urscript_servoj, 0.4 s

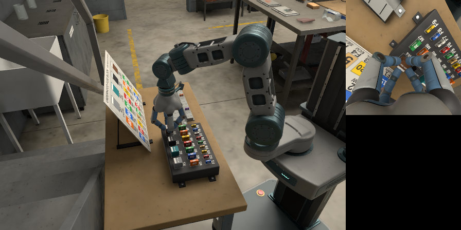R joints 0 50 9 109 -2 61 -122, 454 -263 89, 2 1 -100, 28 96 1, 22, tips 0 -21 155, 21 0 155, 0 20 154, -20 0 155. Torso joints 551. Base. Camera 760 437 745, -33 -71 -62, -89 46 -5
servoj([0.0015, 0.8789, 0.1603, 1.9087, -0.0428, 1.0667, -2.1344])
rq_move(221)
set_thumb([0.000, -0.021, 0.155])
set_index([0.021, 0.000, 0.155])
set_middle([0.000, 0.020, 0.154])
set_ring([-0.020, 0.000, 0.155])
set_torso([0.551])
set_base([0.000, 0.000, 0.0000])

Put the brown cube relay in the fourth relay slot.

servoj([-0.0007, 0.8783, 0.1787, 1.9239, -0.0399, 1.0334, -2.1347])
rq_move(244)
set_thumb([0.000, -0.002, 0.145])
set_index([-0.008, 0.000, 0.137])
set_middle([0.000, -0.008, 0.137])
set_ring([0.009, 0.000, 0.136])
